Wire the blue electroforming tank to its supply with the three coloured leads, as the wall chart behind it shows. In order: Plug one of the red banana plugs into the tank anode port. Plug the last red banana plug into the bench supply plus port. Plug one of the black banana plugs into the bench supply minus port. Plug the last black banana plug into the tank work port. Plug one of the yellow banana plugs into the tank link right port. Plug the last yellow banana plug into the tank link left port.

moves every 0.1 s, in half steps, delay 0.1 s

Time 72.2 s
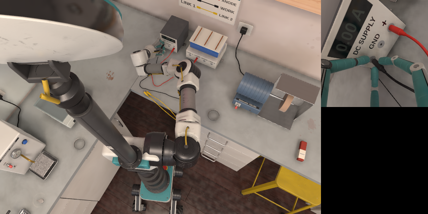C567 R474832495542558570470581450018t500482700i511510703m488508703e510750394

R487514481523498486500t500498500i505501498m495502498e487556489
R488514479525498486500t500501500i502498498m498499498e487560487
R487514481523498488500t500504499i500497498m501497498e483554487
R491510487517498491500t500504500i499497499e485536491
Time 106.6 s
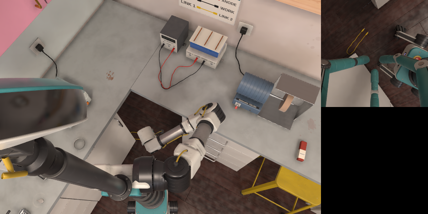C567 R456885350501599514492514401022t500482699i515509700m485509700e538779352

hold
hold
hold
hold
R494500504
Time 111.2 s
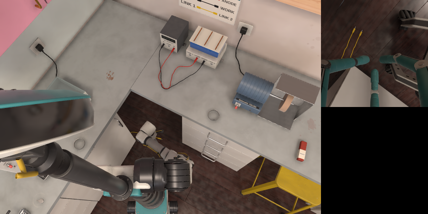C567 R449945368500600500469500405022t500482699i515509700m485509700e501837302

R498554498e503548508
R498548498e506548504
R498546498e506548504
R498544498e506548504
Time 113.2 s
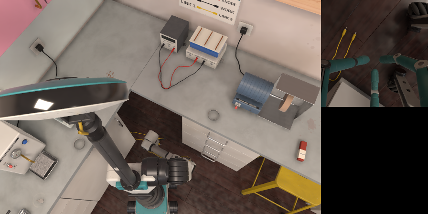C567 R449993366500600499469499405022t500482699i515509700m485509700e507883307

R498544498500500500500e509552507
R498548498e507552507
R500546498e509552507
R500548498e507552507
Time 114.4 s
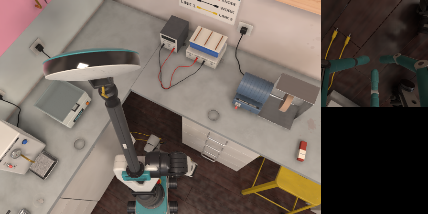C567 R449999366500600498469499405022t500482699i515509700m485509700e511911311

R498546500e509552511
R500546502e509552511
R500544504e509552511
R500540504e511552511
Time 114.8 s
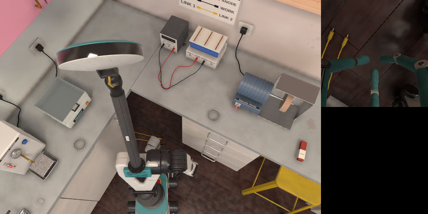C567 R449999366500600498469499405022t500482699i515509700m485509700e513921312

R500534504502500500500e513550509
R500526504e511540509
R500520504e509528511
R500512506e505516512
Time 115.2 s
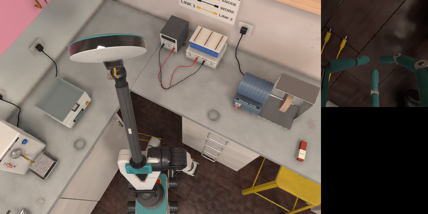C567 R449999367500600499469499405022t500482699i515509700m485509700e515930314

R500506502e503506508
R500500500e502502504
Re500500502
hold
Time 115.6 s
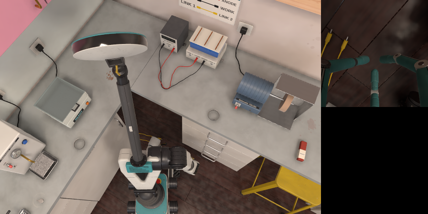C567 R449999368500600500469499405022t500482699i515509700m485509700e516932315

hold
Rt500489500i494497500m505497500
R498500498502500500500
hold
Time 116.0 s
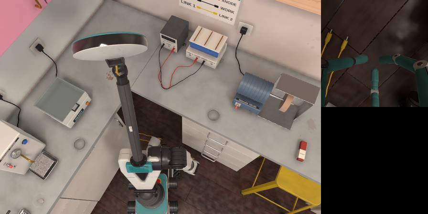C567 R449999368500600499469499405022t500475699i512507700m488507700e516932316

R500500498
hold
hold
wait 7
R499512516500500498500
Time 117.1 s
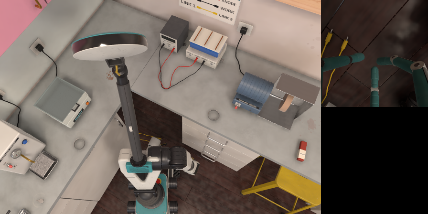C567 R449999368500600500469500405021t500471699i509506700m490506700e516932315

R497526534
R493542556500498498500
R495550568
R492556574500498500500
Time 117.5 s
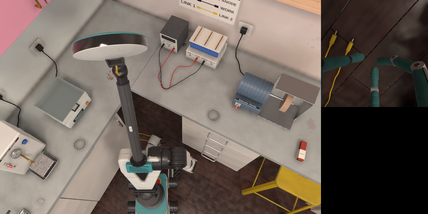C567 R449999373501600500469500405021t500471699i509506700m490506700e513932319

R492560574
R493562562500498500500
R496562548
R498556528
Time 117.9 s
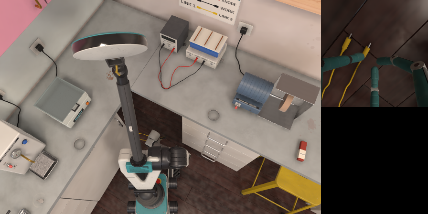C567 R447999387501600499470500404021t500471699i509506700m490506700e502932331

R499546514
R500526504
R500510500
hold
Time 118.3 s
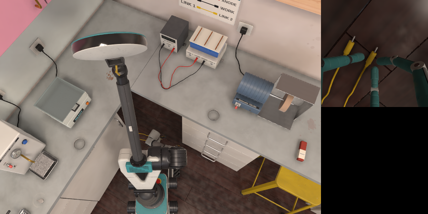C567 R447999390501600499471500404021t500471699i509506700m490506700e493931337

hold
R500512498
R500526496502500502500
R500530496
R500522498
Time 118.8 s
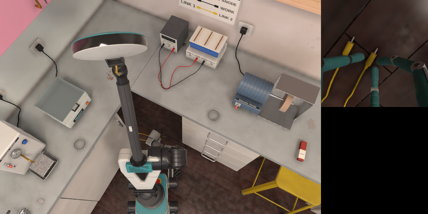C567 R447999390500600500471500404021t500471699i509506700m490506700e491931337

R500510500
hold
Ri500499500m500499500
hold
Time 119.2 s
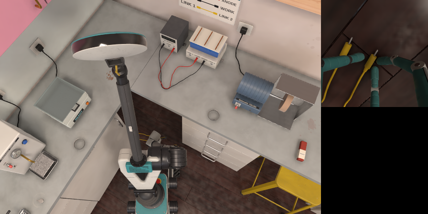C567 R447999390500600500471500404021t500471699i510506700m491506700e488931338

Rm500498499
Rt500513500i499499499
Rt500511502m500499500
Rt500512501i499499500m500501501
Rt500512500
Rt500514499i500500501m500501500
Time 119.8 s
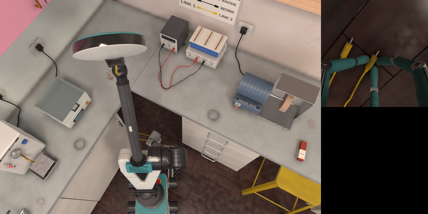C567 R447999390500600501471501404013t500482701i509505699m490505699e488931338

Rt500516498
Rt500520494i500498500m500499499
Rt500522492i500495499m500496499
Rt500519492i500491498m500491498
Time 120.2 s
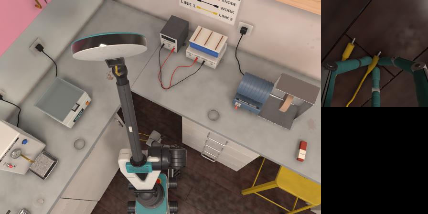C567 R447999391500600501471501404012t500489702i509509700m490509700e489931338

Ri500487497m500486498
R500502494
hold
hold
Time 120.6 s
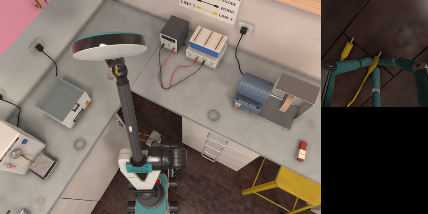C567 R447999390500600501471501404011t500490700i510509700m491509700e488931338

R500480494
R501458492
R501438488
R504434478
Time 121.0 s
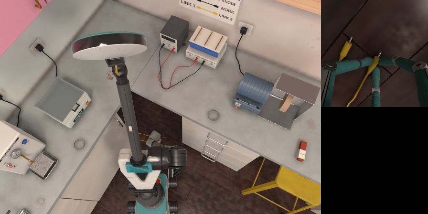C567 R447999389500600500471500404011t500490700i510509700m490509700e492932336

R505438464
R506442456
R506442446
R507440440
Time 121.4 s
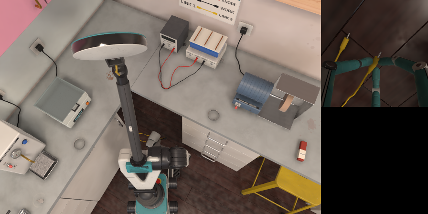C567 R448999384500600501471501404011t500490700i510509700m490509700e503933329

R507438438
R505440440
R504448448
R503460460
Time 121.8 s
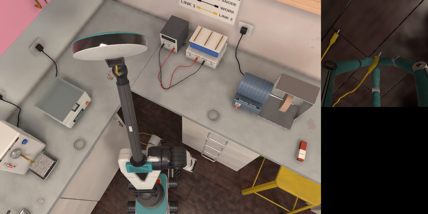C567 R449999373499600501471501404011t500490700i510509700m490509700e513932320

R502476476
hold
hold
hold
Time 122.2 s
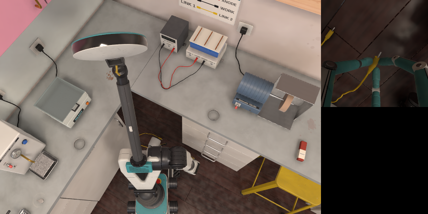C567 R449999368499600501471500404011t500490700i510509700m490509700e517932316

R500498500
R500494502
R500488504e498490504
R500478504e500480506
R500470504e499470508
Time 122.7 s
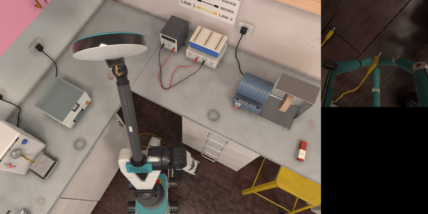C567 R449999368500600500471500404011t500490700i510509700m490509700e517931316

R500464502e500464506
R500458502e500456506
R500450502502500500500e500450504
R500444502e502446504
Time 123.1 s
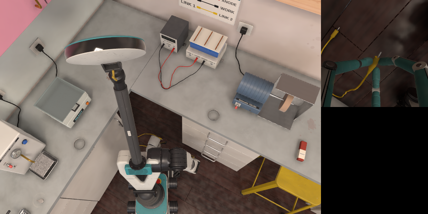C567 R449999369499600501471501404011t500490700i510509700m490509700e517925317

R500438500e504444502
R500440500e502444502
R500442500e500444502
R500448500e496444502
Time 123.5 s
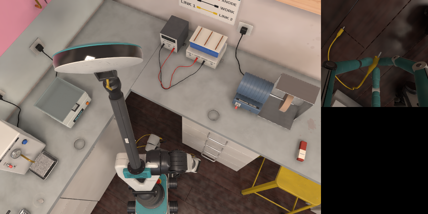C567 R449999370499600502471502404011t500490700i510509700m490509700e518915317

R500448500e494444502
R500446500e496444502
R500448500e496444502
R498448498e496444500
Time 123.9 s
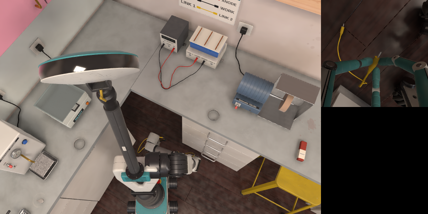C567 R449999370500600502471501404011t500490700i510509700m490509700e517905317

R498448498e496444500
R498448498e496444500
R500450498e494444500
R500448498e494444500
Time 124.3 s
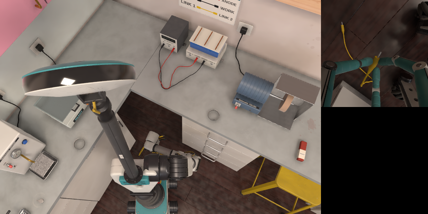C567 R449999370499600502471501404011t500490700i510509700m490509700e516895317

R500448498e494444500
R498446498e496444500
R498448498e494444500
R498450498e494444500
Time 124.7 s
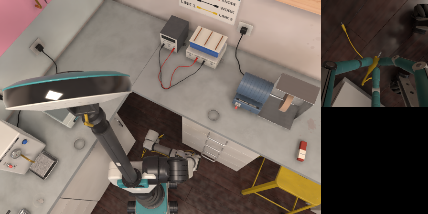C567 R449991370500600502471501404011t500490700i510509700m490509700e516884316

R500448498e494444500
R500448498e494444500
R500446498e496444500
R498448498e496444500
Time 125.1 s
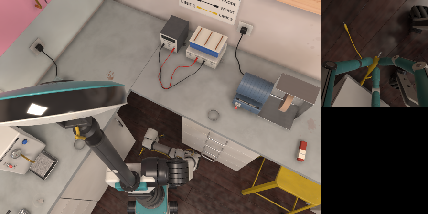C567 R449982370499600502471501404011t500490700i510509700m490509700e515874316

R500450498e494446500
R500450498e496446500
R500450496498500500500e496446500
R498448496e496446500
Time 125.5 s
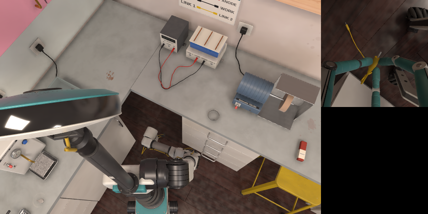C567 R449973369500600501471501404011t500490700i510509700m490509700e514864315

R498448496e496446500
R498448498e498446500
R500452498e496448500
R498452498e496448500
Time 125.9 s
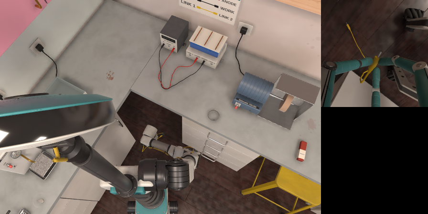C567 R449964369500600501471500404011t500490700i510509700m490509700e513854315

R498450496e498448500
R498450496e498448500
R500452496e498448500
R500450498e498446502
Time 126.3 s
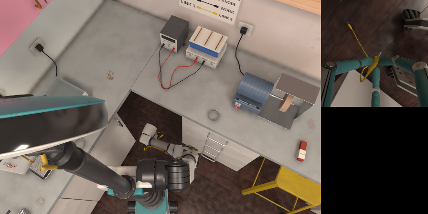C567 R449955368500600501471500404011t500490700i510509700m490509700e513845315

R498448498e498446502
R498448498e498446502
R498448498e498446502
R500452498e498446502
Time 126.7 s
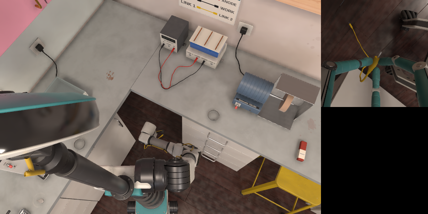C567 R449947368499600501471500404011t500490700i510509700m490509700e512835315

R500456498e494448504
R500464498e494454504
R498472498e496466504
R498480498e500478504
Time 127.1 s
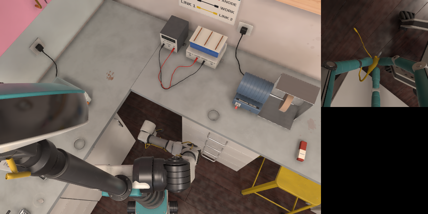C567 R449939368500600501471500404011t500490700i510509700m490509700e512826315

R500486498
R500492500
hold
hold
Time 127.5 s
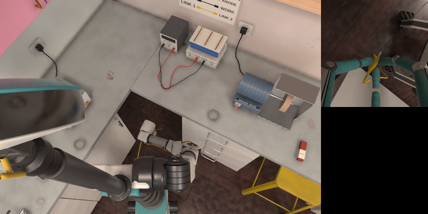C567 R449938368499600501471500404011t500490700i510509700m490509700e512823315

hold
hold
hold
hold
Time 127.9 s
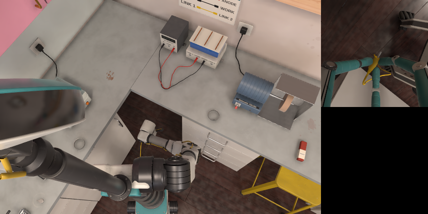C567 R449938368499600501471500404011t500490700i510509700m490509700e512823315

hold
hold
hold
hold
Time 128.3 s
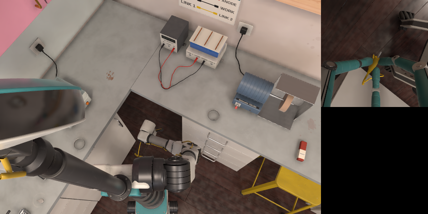C567 R449938368499600501471500404011t500490700i510509700m490509700e512823315

hold
hold
hold
hold
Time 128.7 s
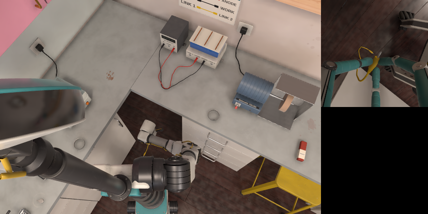C567 R449938368499600501471500404011t500490700i510509700m490509700e512823315

hold
hold
hold
hold
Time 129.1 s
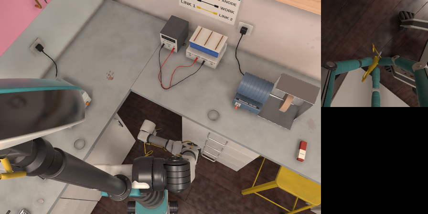C567 R449938368499600501471500404011t500490700i510509700m490509700e512823315

hold
hold
hold
hold
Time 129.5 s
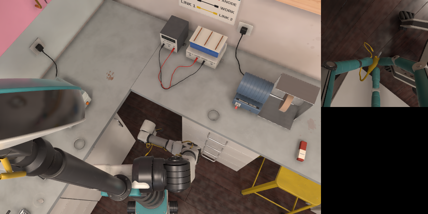C567 R449938368499600501471500404011t500490700i510509700m490509700e512823315

hold
hold
hold
hold
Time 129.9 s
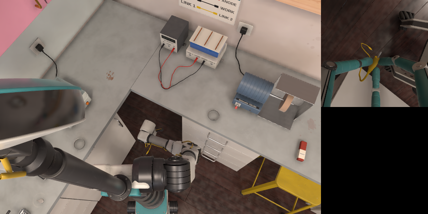C567 R449938368499600501471500404011t500490700i510509700m490509700e512823315

hold
hold
hold
hold
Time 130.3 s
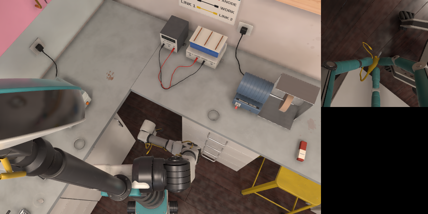C567 R449938368499600501471500404011t500490700i510509700m490509700e512823315

hold
hold
R498478498500500498500
R498456498
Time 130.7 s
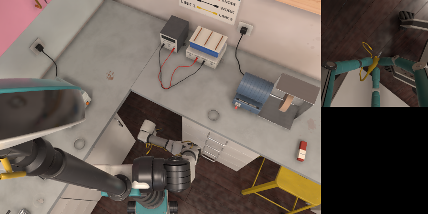C567 R449937368500600500471500404011t500490700i510509700m490509700e512823315

R498434500502502498500
R498422500
R500410498504500498500
R498398498504500498500
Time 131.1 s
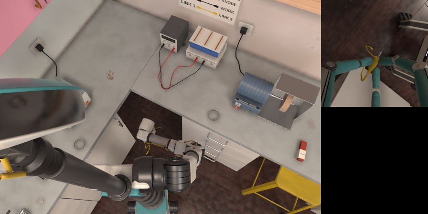C567 R449926368500600502470502405011t500490700i510509700m490509700e516822315

R498386498504500496500
R498378500504502496500
R498372504504500496500
R500372504504500498500
